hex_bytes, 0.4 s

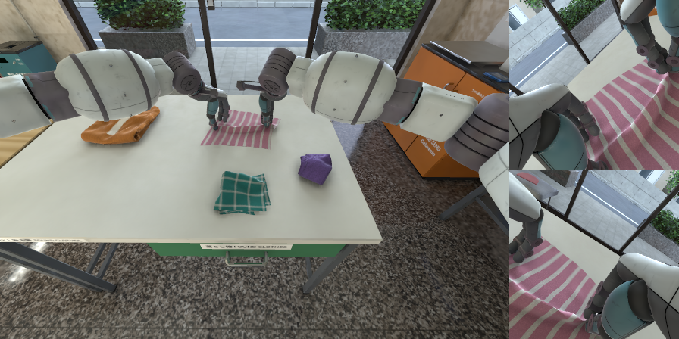R 45 428 635, -1 100 0, 6 0 100, 0, tips 20 48 154, 30 61 154, 7 62 155. L -139 448 657, 0 100 0, -38 0 -92, 40, tips 21 -27 153, 30 -88 154, 5 -88 154. Base. Head 0 48. Camera 1270, 0 74 67, 100 0 0

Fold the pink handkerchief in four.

7FF7FC801800800800FF68008008008008008008008008007FE7FF854800800800B1580D7CA7FE80182C7F98008177FE800800800800800
